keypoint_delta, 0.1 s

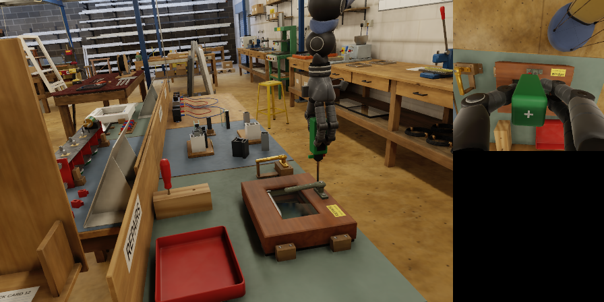R 246 310 896, -1 100 1, 14 1 -99, 35, tips 0 -28 176, 15 30 178, -15 30 178. Base. Camera 494, -3 35 94, 100 9 0

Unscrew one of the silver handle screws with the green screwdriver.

R499505500502499485498499514t500530487i500475492m500475492 B500500500
